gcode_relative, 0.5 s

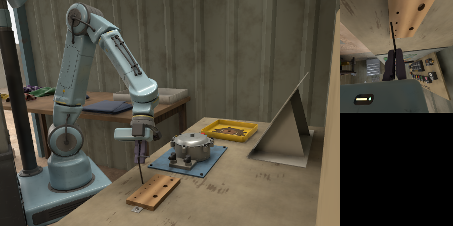R 191 -337 99, -32 -38 -86, 72 -69 4, 3. Base. Camera -103 -985 405, 51 83 -24, 85 -53 -4

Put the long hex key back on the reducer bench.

G91 G1 X-24.4 Y25.0 Z-16.3 A18.6 B-20.4 C-8.7 S0.0
